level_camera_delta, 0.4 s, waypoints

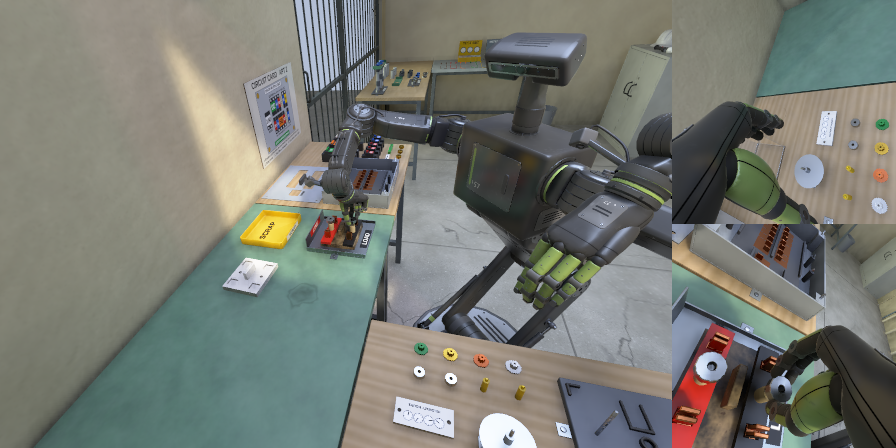R 1 602 872, 0 100 -1, 46 1 89, 22, tips 15 28 124, 25 64 126, 6 65 125, -10 43 56, -22 42 51. L 297 366 341, 0 100 0, 93 0 36, 96, tips 15 12 123, 21 -106 124, 4 -106 125, -13 -107 122, -28 -104 102. Base. Camera 1537, -5 58 81, 100 8 0

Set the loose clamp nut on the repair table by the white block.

R500497500500499500485t502517495i497490497m500493498r500500500l501499501 L499500501 B500500500
